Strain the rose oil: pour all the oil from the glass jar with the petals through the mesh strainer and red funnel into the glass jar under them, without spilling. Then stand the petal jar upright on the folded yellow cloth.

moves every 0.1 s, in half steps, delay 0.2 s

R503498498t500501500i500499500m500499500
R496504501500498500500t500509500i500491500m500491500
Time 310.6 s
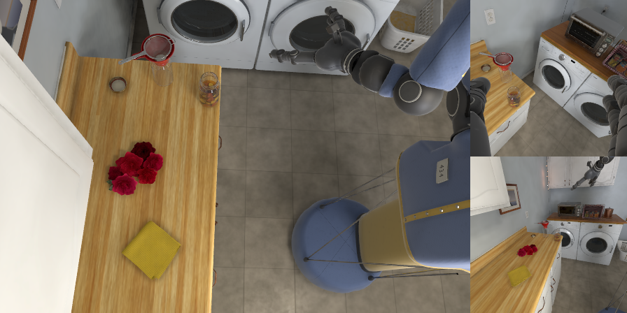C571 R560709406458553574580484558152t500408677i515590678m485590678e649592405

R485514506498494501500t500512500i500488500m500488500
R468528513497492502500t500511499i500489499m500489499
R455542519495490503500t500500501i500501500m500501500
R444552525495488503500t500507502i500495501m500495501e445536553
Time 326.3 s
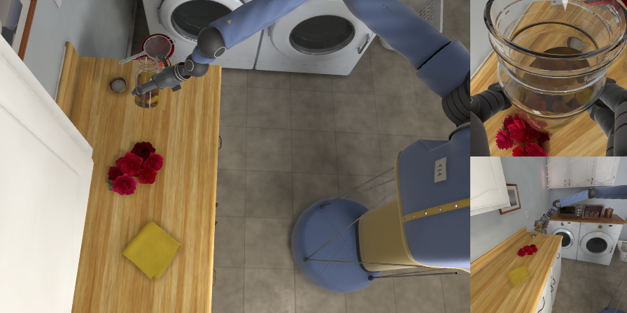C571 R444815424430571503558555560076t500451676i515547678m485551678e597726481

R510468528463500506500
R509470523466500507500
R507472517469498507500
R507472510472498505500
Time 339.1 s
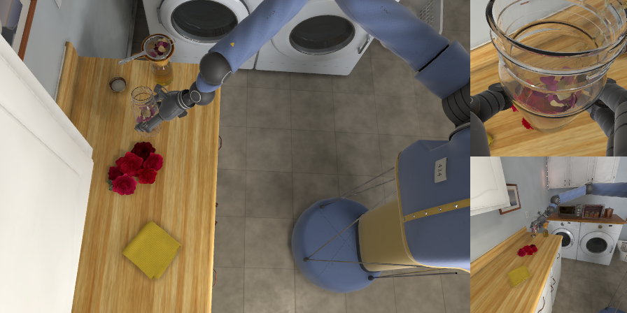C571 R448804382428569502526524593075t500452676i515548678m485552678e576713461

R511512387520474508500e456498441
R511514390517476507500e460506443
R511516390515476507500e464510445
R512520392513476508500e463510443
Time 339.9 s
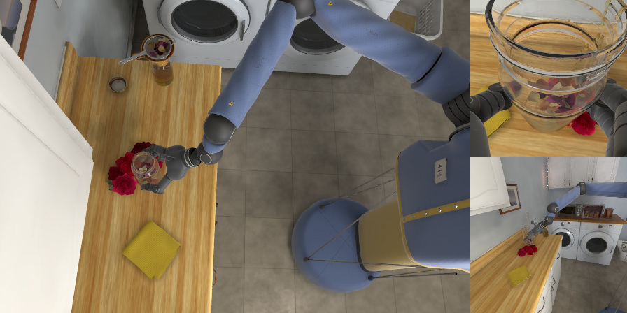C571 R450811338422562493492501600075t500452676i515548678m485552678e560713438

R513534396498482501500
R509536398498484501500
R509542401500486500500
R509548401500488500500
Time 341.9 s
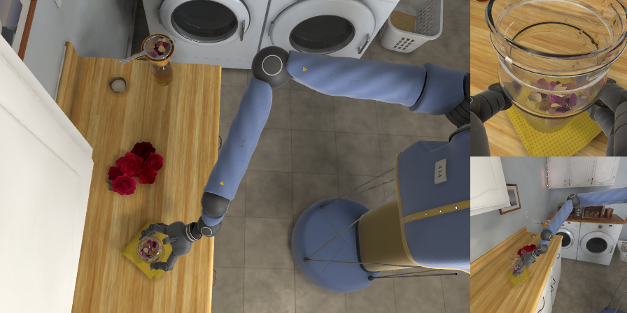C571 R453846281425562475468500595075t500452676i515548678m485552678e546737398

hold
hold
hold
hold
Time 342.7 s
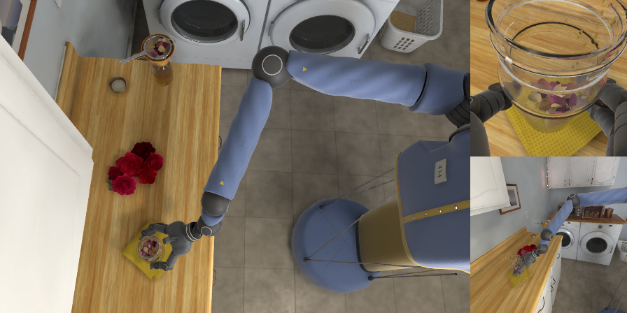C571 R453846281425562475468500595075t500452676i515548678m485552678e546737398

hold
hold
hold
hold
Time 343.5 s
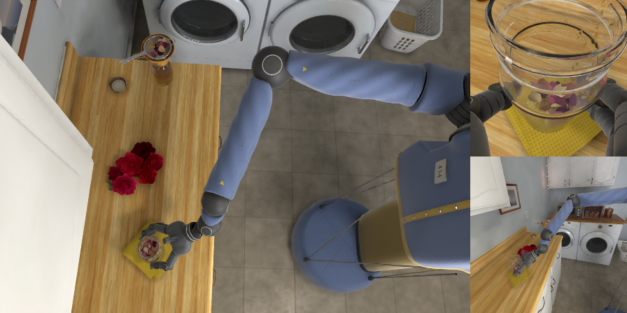C571 R453846281425562475468500595075t500452676i515548678m485552678e546737398

R503508498
R503506498
R503506498
R503506498
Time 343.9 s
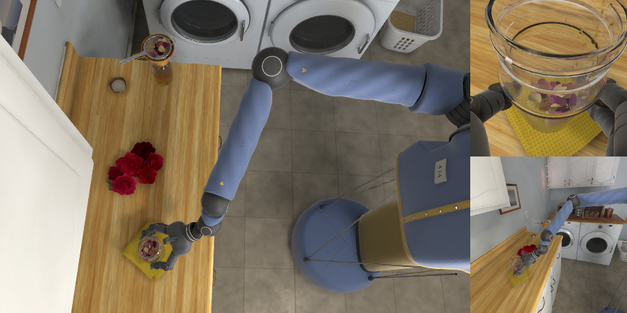C571 R453848282425562475468500595075t500452676i515548678m485552678e546738398

R503508498
R502506496
R503508498
R504494499
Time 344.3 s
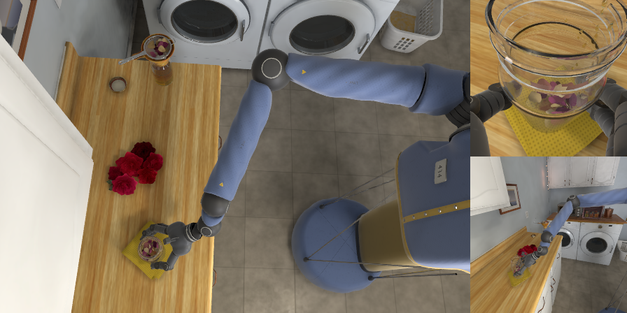C571 R453850282425562475468500595075t500452676i515548678m485552678e546739397

hold
hold
hold
hold
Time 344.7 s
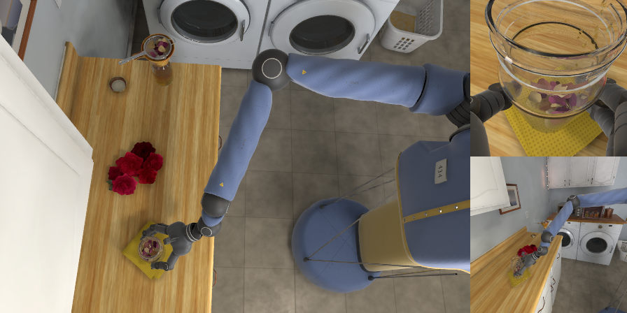C571 R453850282425562475468500595075t500451676i515548678m485551678e546739397

hold
R502498496
hold
hold
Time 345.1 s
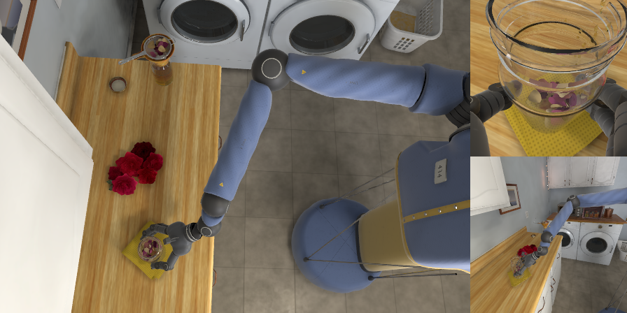C571 R453850282425562475468500595075t500452676i515548678m485551678e546740397

R503498498
hold
hold
hold
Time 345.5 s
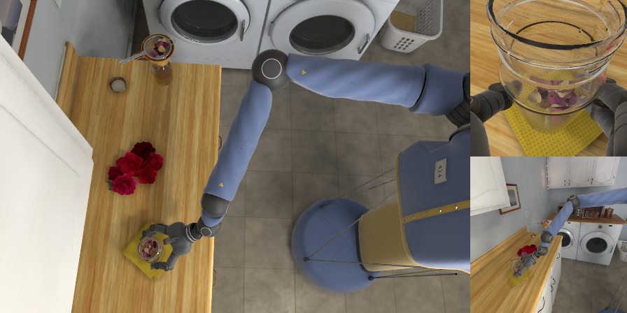C571 R453850281425562475468500595075t500452676i515548678m485551678e546740397

hold
Rt500512498i500490499m500490499
Rt500501500i500499500m500499500
Rt500499500i500501500m500501500
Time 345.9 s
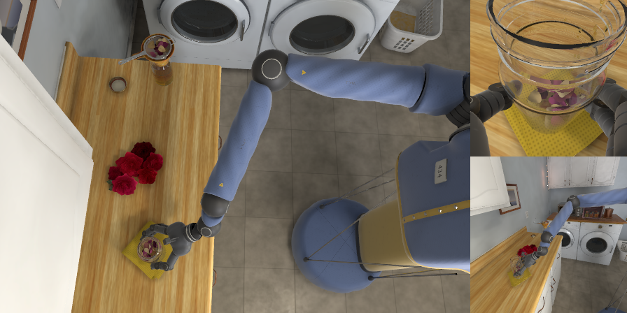C571 R453850281425562475468500595075t500452676i515548678m485551678e546740397

R504496499t500498500i500503500m500503500
R507496500t500497500i500503500m500503500
R508496501t500491500i500508500m500507500
R511494502t500483500i500515500m500515500
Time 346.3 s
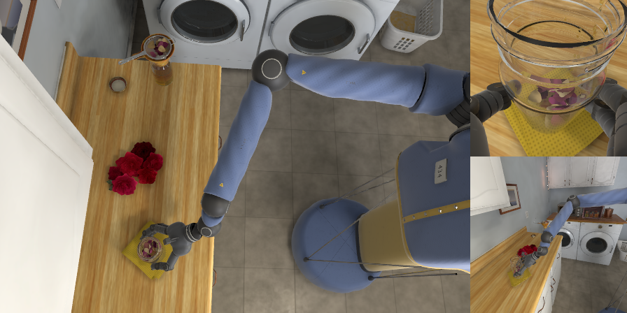C571 R453850281425562475468500595081t500449676i515550678m485554678e546739397

R518492505t500483500i500520500m500520500
R529486507t500486500m500513500
R540480511t500492500m500505500
R552472515
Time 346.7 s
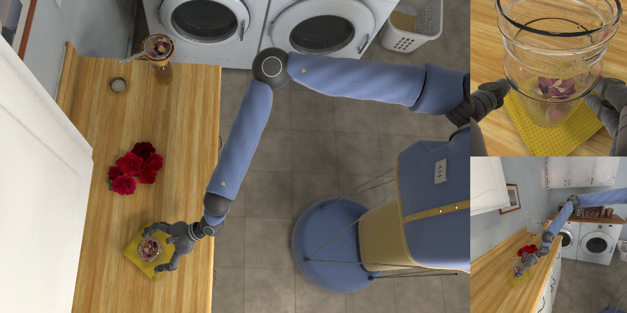C571 R456850283425562475468500595116t500432677i515568679m485572678e546738400

R561464518t500498500
R569454522
R571448521
R563448520
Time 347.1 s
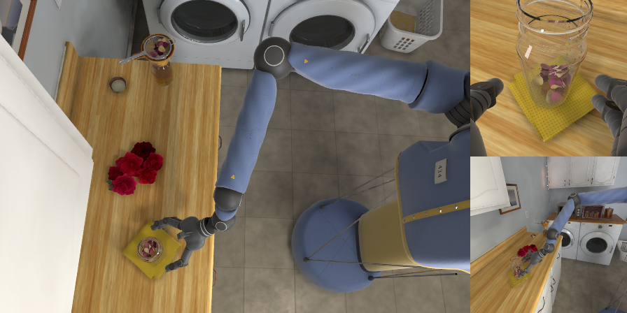C571 R466844286425561475468500595124t500426677i515572678m485574678e548735406

R552454515
R537462508
R525470504
R514484502
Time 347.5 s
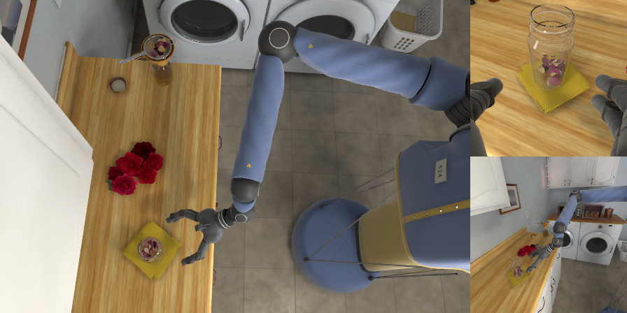C571 R480833291425561475468500595125t500425677i515572678m485574678e550729416

hold
hold
hold
hold
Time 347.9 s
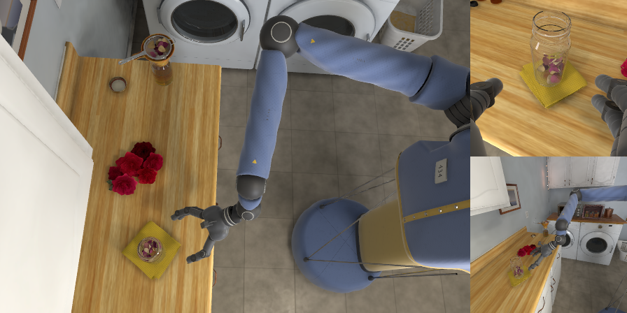C571 R482830291425561475468500595125t500425677i515572678m485574678e550728417

hold
R504496495
hold
R504498495
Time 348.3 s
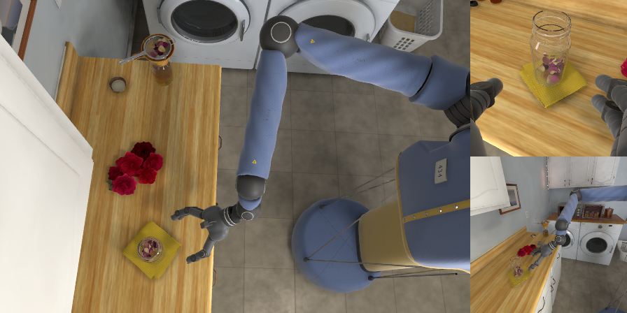C571 R482830291425561475468500595125t500425677i515572678m485574678e550728416

hold
hold
hold
hold
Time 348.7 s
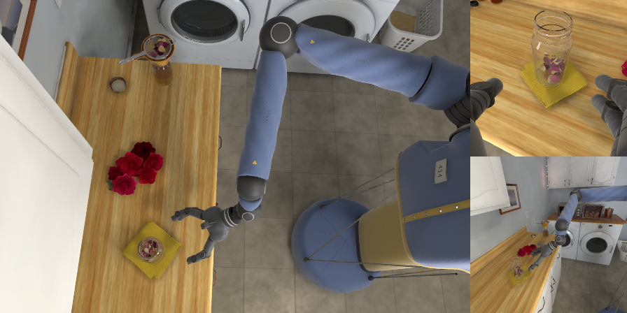C571 R483830291425561475468500595125t500425677i515572678m485574678e550728416

hold
hold
hold
hold
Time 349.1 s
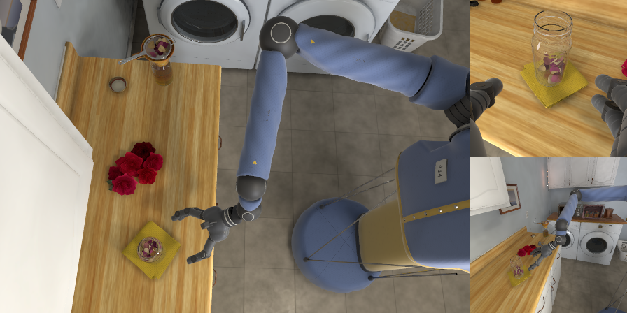C571 R483830291425561475468500595125t500425677i515572678m485574678e550728416

hold
hold
hold
hold
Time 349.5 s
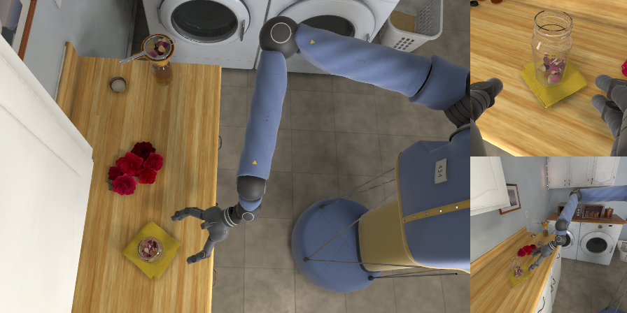C571 R483830291425561475468500595125t500425677i515572678m485574678e550728416

hold
hold
hold
hold
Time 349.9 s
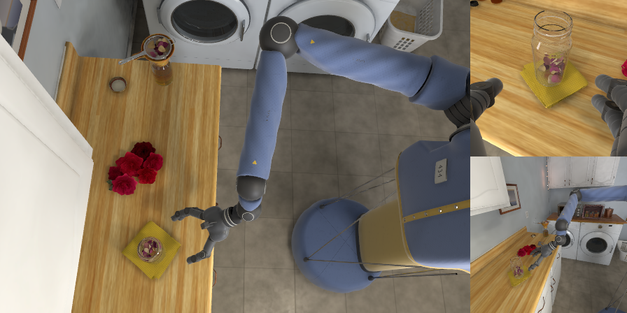C571 R483830291425561475468500595125t500425677i515572678m485574678e550728416

done
